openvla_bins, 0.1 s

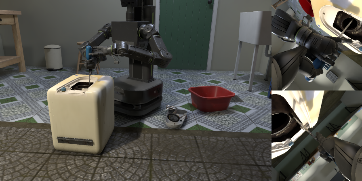R -325 -142 1291, -83 23 -51, 56 41 -72, 0, tips 51 83 64, 19 39 47, 4 32 63, -9 30 62, -24 44 68. L -279 -214 1287, -83 16 -54, 55 5 -83, 25, tips 12 -21 104, 16 -60 106, 3 -58 104, -11 -54 102, -23 -52 92. Base. Camera 779, 0 -95 -31

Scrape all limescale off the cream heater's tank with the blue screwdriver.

124 127 130 128 128 128 0 128 128 128 128 128 128 128 128 128 128 128 128 128 128 128 125 127 130 128 128 128 32 128 128 128 128 128 128 128 128 128 128 128 128 128 128 128 128 128 128
